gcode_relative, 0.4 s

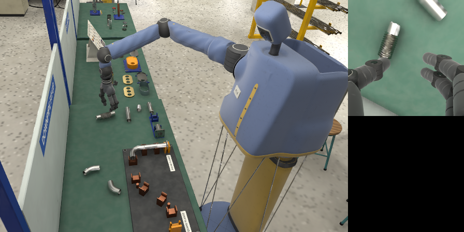R 726 -614 135, 0 1 -100, -53 85 1, 55, tips 0 -40 176, 15 38 178, -15 38 178. Base. Camera 838 941 1240, -28 -75 -60, -95 29 8

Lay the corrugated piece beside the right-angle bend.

G91 G1 X12.4 Y-44.9 Z-29.9 A-0.2 B-0.1 C-15.0 S55.5
